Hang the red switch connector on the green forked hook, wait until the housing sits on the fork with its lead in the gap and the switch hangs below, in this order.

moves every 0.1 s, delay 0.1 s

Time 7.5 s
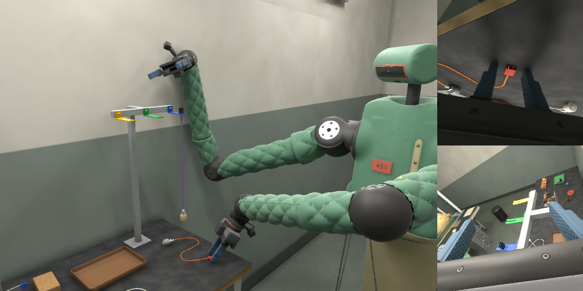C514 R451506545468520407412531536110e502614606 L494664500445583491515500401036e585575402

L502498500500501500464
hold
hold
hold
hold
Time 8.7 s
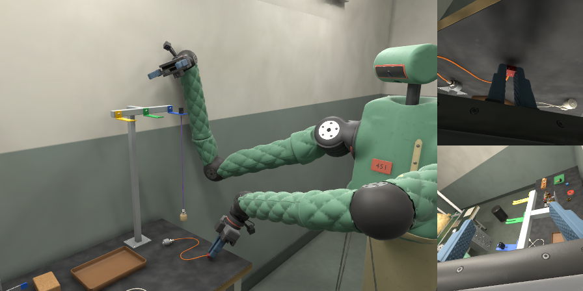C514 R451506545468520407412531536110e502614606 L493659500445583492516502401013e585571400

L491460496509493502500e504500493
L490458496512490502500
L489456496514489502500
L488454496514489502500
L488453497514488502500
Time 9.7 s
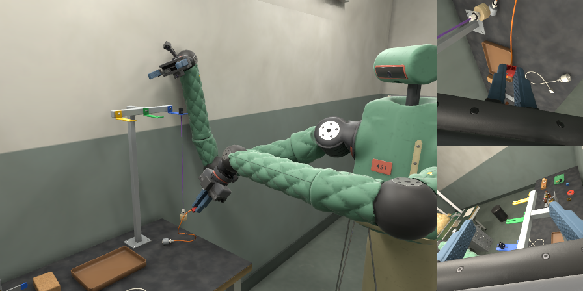C514 R451506545468520407412531536110e501614606 L481615496441580508549544424013e591568391

L488452497515489500500
L489453498515489499500e496502506
L490454498516489499500e496504506
L491456498516489499500e495502507
L491458498515488499500e495502508
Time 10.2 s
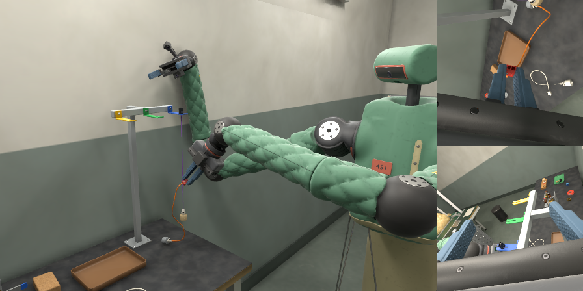C514 R451506545468520407412531536110e501614606 L473588494439577520565562455013e590566391

L492461500515488498500
L493467501515489498500
L494472501516490498500
L495477500516490497500
L496481500516490497500
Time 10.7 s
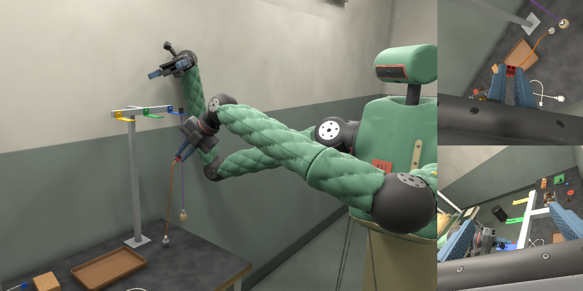C514 R451506545468520407412531536110e501614606 L468570494438573529574567489013e589567394

L497485501516490497500
L498487501515490496500
L499487499515490495500
L501488497516490495500
L502487495516490495500
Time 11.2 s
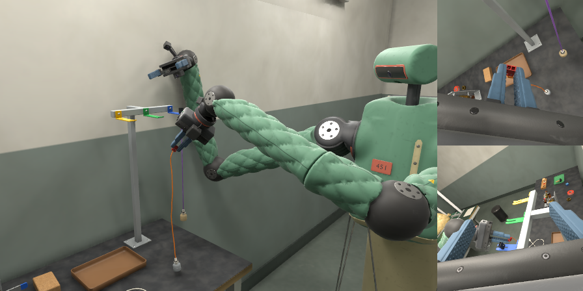C514 R451506545468520407412531536110e501614606 L466563494438569538578558522013e588573395

L502485493515491495500
L503483492515491495500
L503482491516491494500
L503479492516492494500e496510507
L501478493516492494500e495510509
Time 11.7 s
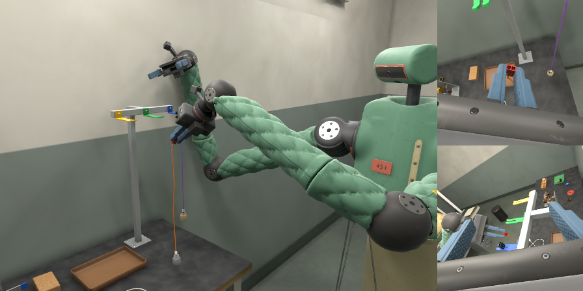C514 R451506545468520407412531536110e502614606 L466556490438564545578541548013e589576394

L500477496516491493500
L498475499515492492500
L497473503514493493500
L496474505512494495500
L495475506510495496500
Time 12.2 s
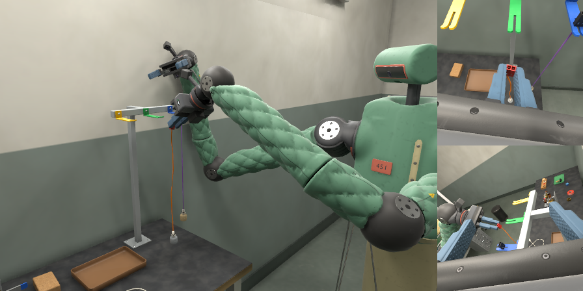C514 R451506545468520407412531536110e502614606 L465544489439559554573514567013e587577397

L495478506507496496500
L497482505505497497500
L499486505503498499500e495489508
L501491502502499500500e497491504
L502495500
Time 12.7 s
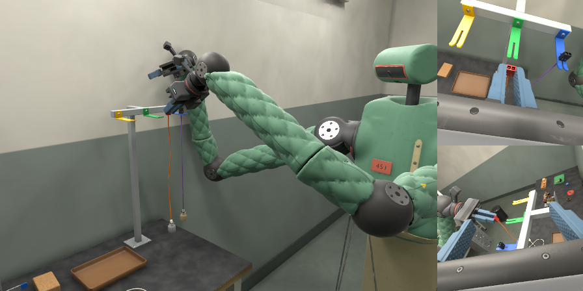C514 R451506545468520407412531536110e502614606 L462534492439556557569500573013e585571402

hold
hold
hold
hold
hold
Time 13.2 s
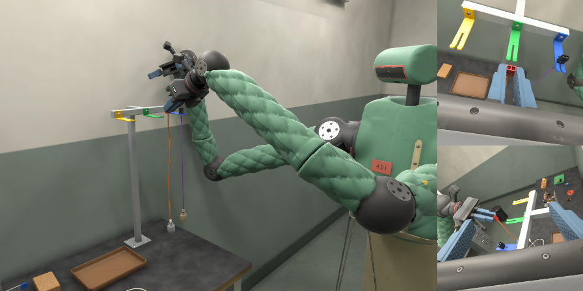C514 R451506545468520407412531536110e501614606 L462534492439555557568500573013e585570401

hold
L501499502
L499501504500501500500
L497502507e495497509
L495502508e496494508
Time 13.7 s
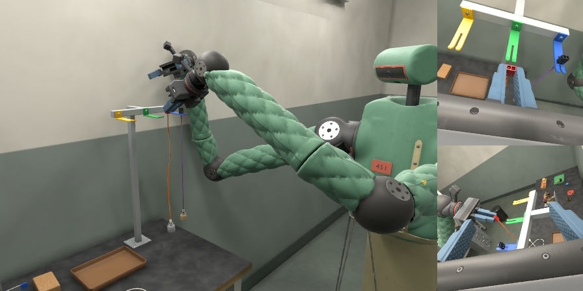C514 R451506545468520407412531536110e501614606 L461534493440555557569500573013e584570402

L495501508e495490508
L495501508e495490509
L494500507
L494498507
L494499507e492494514
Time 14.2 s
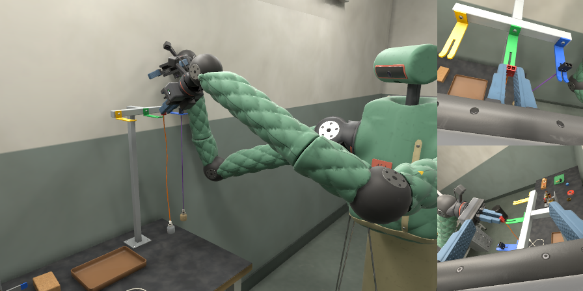C514 R451506545468520407412531536110e502614606 L457536497440555558569500572013e583565404

L494498508e495490511
L494499508e494490512
L495501508e494491512
L496500506
L498501503
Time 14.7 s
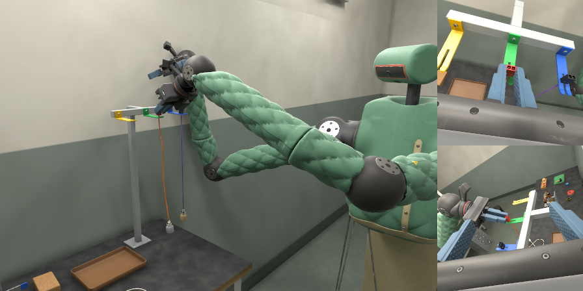C514 R451506545468520407412531536110e501614606 L453537502440556557569500572013e582560407

L500501502
hold
L502499500
hold
hold
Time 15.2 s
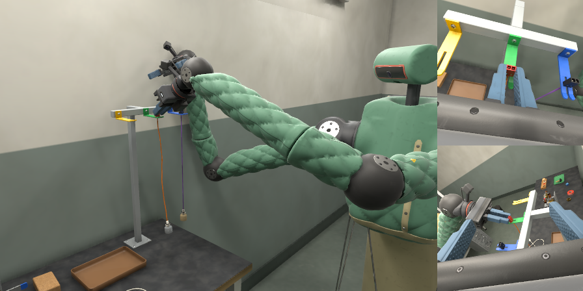C514 R451506545468520407412531536110e501614606 L452538502440555558569500572013e582560407

hold
hold
hold
L503498500
hold
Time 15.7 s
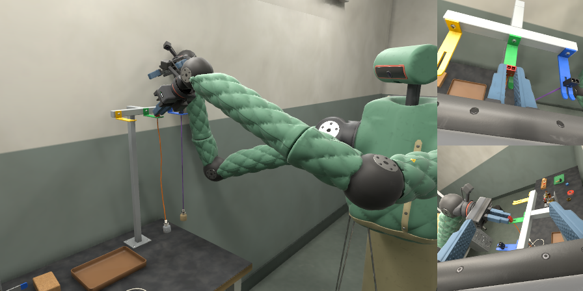C514 R451506545468520407412531536110e501614606 L452538502440555558569500572013e582560407

hold
hold
hold
hold
hold
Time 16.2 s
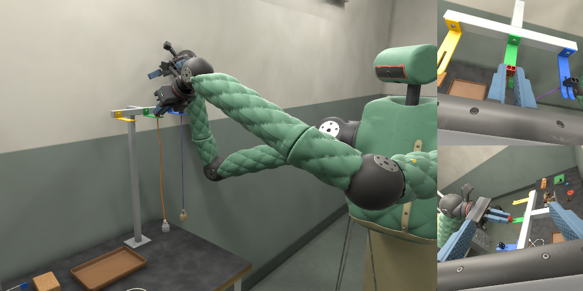C514 R451506545468520407412531536110e501614606 L452538502440555558569500572013e582560407

hold
hold
hold
hold
hold
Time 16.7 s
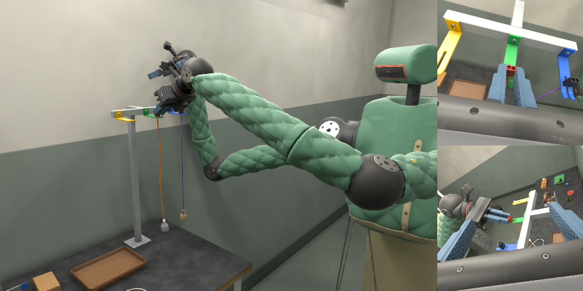C514 R451506545468520407412531536110e501614606 L452538502440555558569500572013e582560407

hold
hold
hold
L502498501500500500527
hold
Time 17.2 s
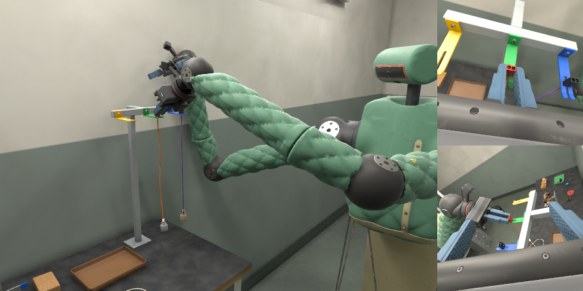C514 R451506545468520407412531536110e501614606 L452538502440555558569500572013e582560407

L502498500
hold
L503497498
L506495496
L511491492
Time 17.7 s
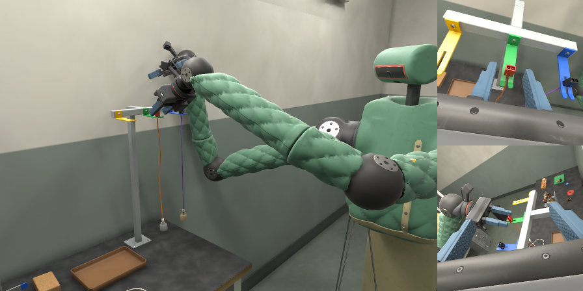C514 R451506545468520407412531536110e501614606 L452537502440555558569500572040e582560406

L516487487
L522485482
L527484477
L530484475
L531485473
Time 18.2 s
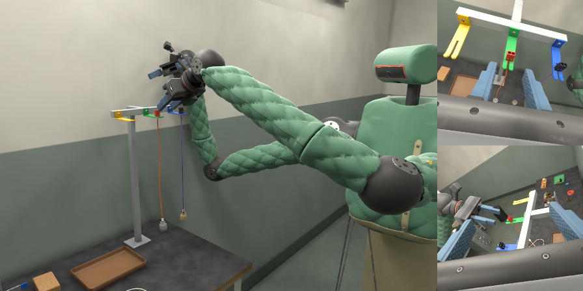C514 R451506545468520407412531536110e501614606 L462531492440555557569500573040e589559394

L529488475
L525491478
L519493484
L514495490e503508496
L509497494
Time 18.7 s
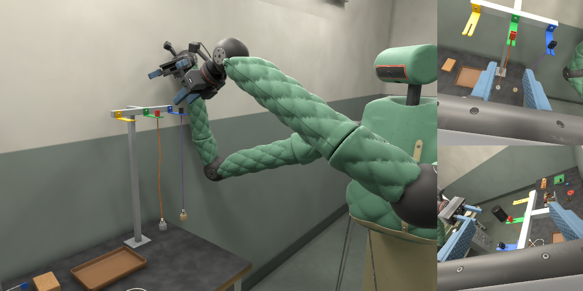C514 R451506545468520407412531536110e501614606 L475526481440555557569500573040e596560384

hold
L502498500
hold
hold
hold
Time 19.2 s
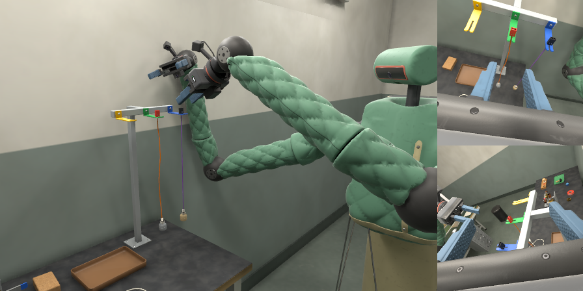C514 R451506545469520407412531536110e501614606 L476526480440555558569500572040e596560384

hold
hold
hold
hold
L502498500
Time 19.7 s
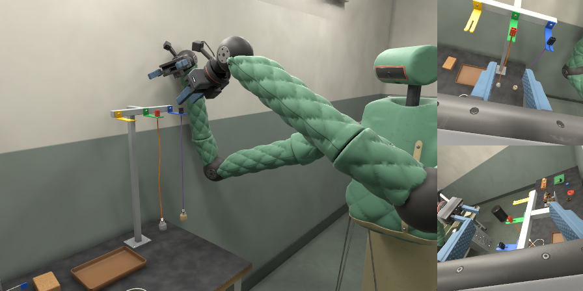C514 R451506545468520407412531536110e501614606 L476526480440555558569500572040e596560384

hold
hold
hold
hold
hold
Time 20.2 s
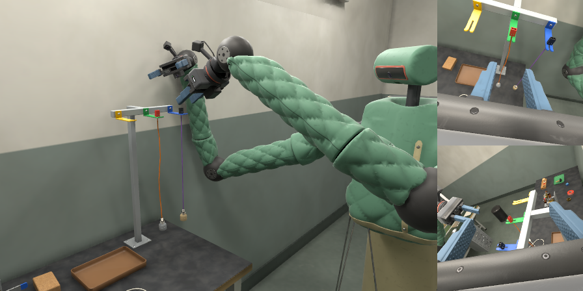C514 R451506545468520407412531536110e501614606 L476526480440555558569500572040e596560384

hold
hold
hold
hold
hold
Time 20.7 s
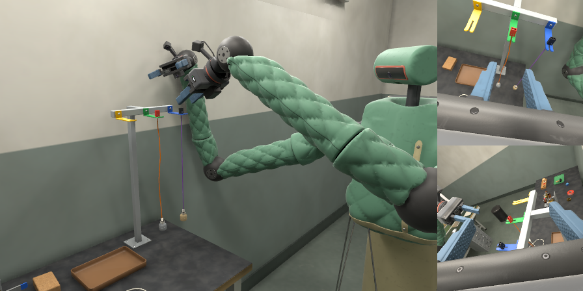C514 R451506545468520407412531536110e501614606 L476526480440555558569500572040e596560384

hold
hold
hold
hold
hold
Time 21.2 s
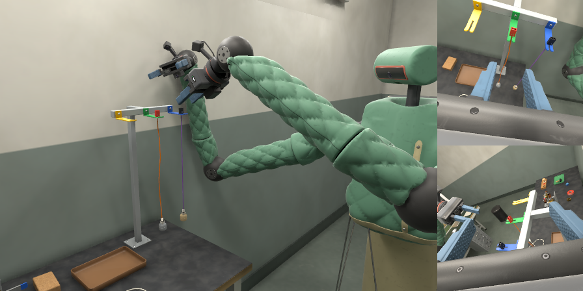C514 R451506545468520407412531536110e501614606 L476526480440555558569500572040e596560384

hold
hold
hold
hold
hold
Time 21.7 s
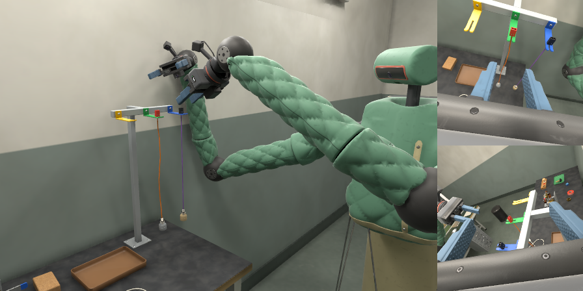C514 R451506545468520407412531536110e501614606 L476526480440555558569500572040e596560384

done
